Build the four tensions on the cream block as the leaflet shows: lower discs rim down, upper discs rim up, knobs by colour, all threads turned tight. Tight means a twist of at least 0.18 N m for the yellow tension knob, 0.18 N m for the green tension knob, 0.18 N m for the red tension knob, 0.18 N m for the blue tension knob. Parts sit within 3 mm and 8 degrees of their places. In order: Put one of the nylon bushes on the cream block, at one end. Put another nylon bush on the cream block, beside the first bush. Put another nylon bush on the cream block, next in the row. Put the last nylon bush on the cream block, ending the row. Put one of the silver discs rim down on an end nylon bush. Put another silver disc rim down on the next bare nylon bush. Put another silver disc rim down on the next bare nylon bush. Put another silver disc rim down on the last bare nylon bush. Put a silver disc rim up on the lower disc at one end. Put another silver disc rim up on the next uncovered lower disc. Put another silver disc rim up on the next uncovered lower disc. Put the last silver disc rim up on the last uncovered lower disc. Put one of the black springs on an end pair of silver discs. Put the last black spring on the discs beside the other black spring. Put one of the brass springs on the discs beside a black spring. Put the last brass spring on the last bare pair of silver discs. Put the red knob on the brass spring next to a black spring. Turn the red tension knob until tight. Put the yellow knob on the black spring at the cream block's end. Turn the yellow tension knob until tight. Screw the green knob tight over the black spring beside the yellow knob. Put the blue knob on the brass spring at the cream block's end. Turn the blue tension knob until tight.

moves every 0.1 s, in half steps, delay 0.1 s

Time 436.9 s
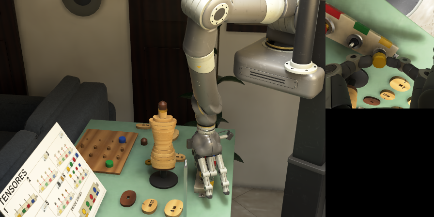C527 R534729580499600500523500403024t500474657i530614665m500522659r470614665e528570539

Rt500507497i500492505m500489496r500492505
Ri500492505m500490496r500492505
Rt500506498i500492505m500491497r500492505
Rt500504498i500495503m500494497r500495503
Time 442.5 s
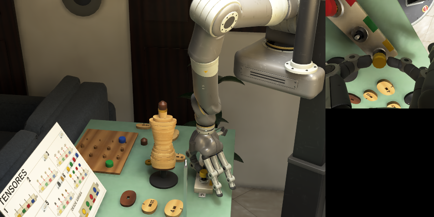C527 R534729580500600500568500427029t500472657i530607670m500525659r470607670e533573533

hold
R498500499500498500500
R500500500
hold
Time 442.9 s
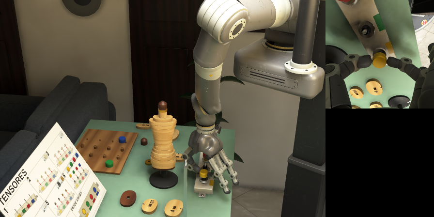C527 R534729580500600500580500440029t500472657i530607670m500525659r470607670e537576528

R500500500500502500500t500504501i500518487m500498501r500517487
R502500501500506500500t500506499i500515489m500494498r500515489
R502500501500518500500t500510497i500506496m500487495r500506495
R502500501500554500500t500512494i500494504m500483491r500495504
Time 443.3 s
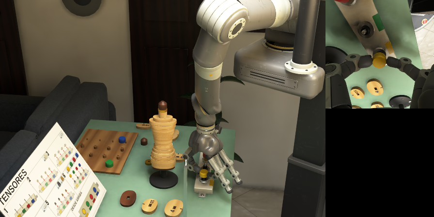C527 R534729580500600500578500437025t500474658i530620661m500523659r470621661e537575528

R502500501500588500500t500511495i500492506m500486493r500492506e458474546
R502498501500602500500i500492506m500487494r500492506
R502498501500598500500t500509496i500492505m500488495r500492505
R502498501500560500500t500508497i500492505m500490496r500492505
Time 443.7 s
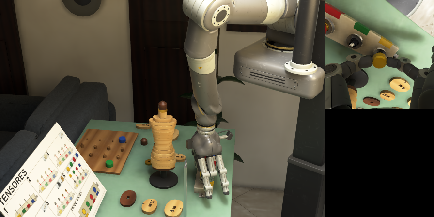C527 R534729580500600500523500403023t500475657i530612667m500522659r470612667e529571537

Rt500507497i500492505m500491496r500492505
R502498501500502500500t500506498i500492505m500492497r500492505
Rt500505498i500492504m500493497r500493504
Rt500504498i500496502m500495498r500497501
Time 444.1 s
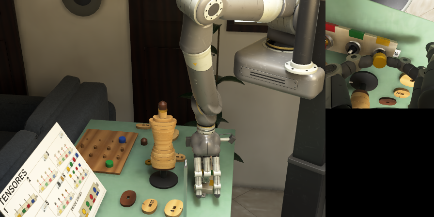C527 R534729580500600500505500400024t500475658i530602673m500522659r470602673e525569543

R502500501500492500500t500501499i500502499m500498499r500502499
R502500501500484500500t500499500i500506497m500501500r500505497
R502500501500466500500t500498500m500502500
R500500500500448500500t500498500r500502499
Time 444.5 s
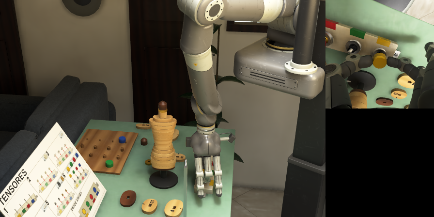C527 R534729580500600500514500401026t500474658i530603673m500524660r470603673e526569542

R501498498500442500500e531514460
R498500499500444500500
R500500500500466500500
R500500500499490502500
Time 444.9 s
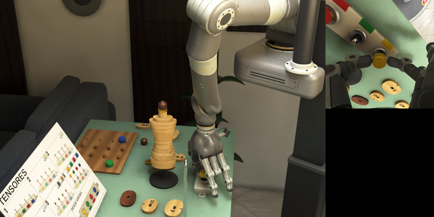C527 R535729580500600500553500415029t500472658i530604672m500525660r470605672e531572535

hold
R500500500500500500500
hold
hold
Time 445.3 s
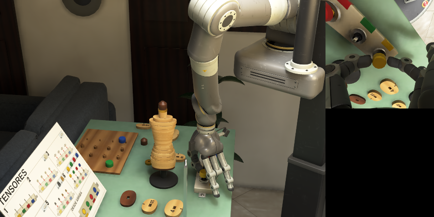C527 R535729580500600500554500416029t500472658i530604672m500525660r470605672e532573534

R500500500500506500500t500501500i500520485m500497500r500520485
R500500500500514500500t500504499i500519486m500496499r500518486
R500500500500534500500t500508497i500510493m500490496r500510493
R500500500500552500500t500512495i500493505m500485492r500495504
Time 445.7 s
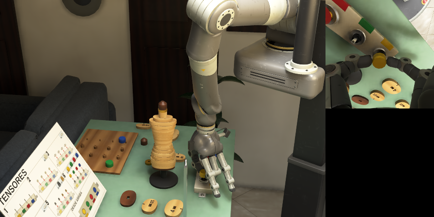C527 R534729580500600500547500412026t500473658i530620661m500523659r470620661e531572535

R500498500500558500500i500492506r500492506e475484534
R500498500500554500500t500510496i500492506m500486494r500492506
R501498498500534500500t500508497i500492505m500488495r500492505
Ri500492505m500489495r500492505
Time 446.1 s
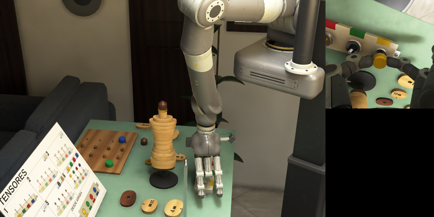C527 R534729580500600500508500400023t500475657i530612667m500522659r470612667e526569542

Rt500507497i500492505m500490496r500492505
Rt500506498i500492505m500492497r500492505
R500498500t500504499i500495503m500494498r500495503
R500498500500494500500t500501499i500501499m500498499r500501499
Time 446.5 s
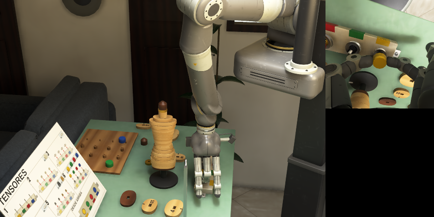C527 R534729580500600500506500400023t500475658i530602673m500522659r470603673e525569543

R500498500500482500500t500499500i500505497m500500499r500505497
R500500500500448500500t500498499m500501499
R500500500500412500500m500501499e544524442
R501500498500396500500t500499500
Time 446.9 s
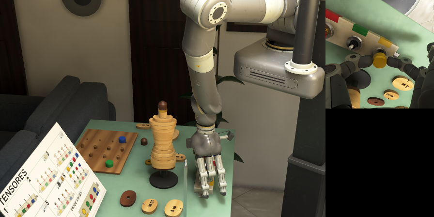C527 R534729580500600500534500406027t500473658i530605671m500524659r470606671e528570540

R502500501500402500500
R500500500500440500500
R500500500
hold
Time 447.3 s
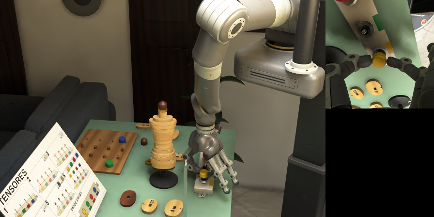C527 R534729580500600500580500440029t500472658i530606671m500524659r470607670e537575529

Rt500501499
Rt500505500i500519486m500497501r500518486
Rt500501500m500496501
hold
Rt500503498i500505496m500496498r500505496
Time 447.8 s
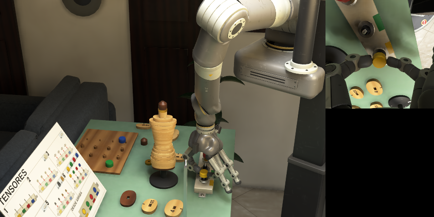C527 R534729580500600500580500440026t500473658i530619662m500523660r470618662e537575529

Rt500510495i500496503m500486492r500496503
Rt500517492i500493506m500477486r500493506
Rt500518491i500493506m500475485r500492506
Rt500518492i500492506m500475486r500492506
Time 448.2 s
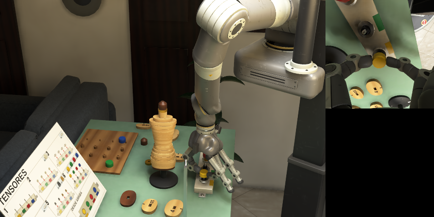C527 R534729580500600500580500440023t500475657i530620661m500521659r470620660e537576528

Ri500492506r500492506
Ri500492506m500474486r500492505
Ri500492505m500474485r500492505
R502498501499504502500t500517491i500492505r500492505
